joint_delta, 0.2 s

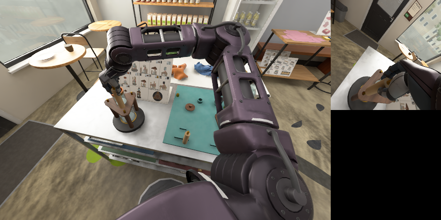R joints 108 36 -94 112 80 -63 46, 490 -12 1106, 0 0 -100, 82 57 0, 18, tips 13 24 104, 20 53 105, 5 55 105, -8 35 47, -18 35 43. Torso joints 681. Base. Head -28 52. Camera 118 -37 1396, 55 -29 -78, -46 -89 0

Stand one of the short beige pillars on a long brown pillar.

R495500492521467501524485t501514496i499494498m500493497r500500500l500500500 B500500500
